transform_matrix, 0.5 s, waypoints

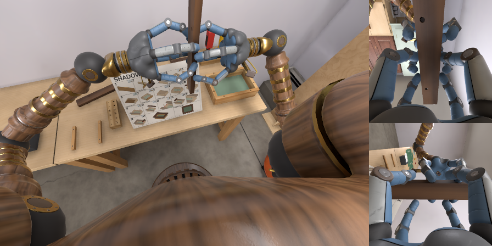R 450 -148 421, -1 100 0, 71 0 71, 97, tips 0 -58 179, 58 0 178, 0 59 179, -59 0 178. L 452 -130 455, 0 -100 0, 70 0 -71, 64, tips 0 41 178, 44 -2 178, 2 -43 178, -40 2 177. Base. Camera 94 -17 743, 41 -11 -91, -26 -97 0
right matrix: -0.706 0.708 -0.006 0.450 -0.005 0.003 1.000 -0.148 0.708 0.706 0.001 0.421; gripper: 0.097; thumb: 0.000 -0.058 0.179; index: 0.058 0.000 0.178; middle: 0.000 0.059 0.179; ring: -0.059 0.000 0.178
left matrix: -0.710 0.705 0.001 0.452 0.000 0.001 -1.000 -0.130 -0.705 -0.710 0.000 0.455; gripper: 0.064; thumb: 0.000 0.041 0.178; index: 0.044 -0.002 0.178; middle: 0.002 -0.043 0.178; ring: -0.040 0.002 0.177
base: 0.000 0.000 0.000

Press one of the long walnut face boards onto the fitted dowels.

right matrix: -0.706 0.708 -0.005 0.450 -0.005 0.002 1.000 -0.147 0.708 0.706 0.002 0.421; gripper: 0.094; thumb: 0.000 -0.056 0.179; index: 0.056 0.000 0.178; middle: 0.000 0.057 0.179; ring: -0.057 0.000 0.178
left matrix: -0.710 0.704 0.001 0.452 0.000 0.001 -1.000 -0.130 -0.704 -0.710 0.000 0.455; gripper: 0.049; thumb: 0.001 0.027 0.172; index: 0.028 0.010 0.172; middle: -0.011 -0.027 0.171; ring: -0.026 -0.009 0.172
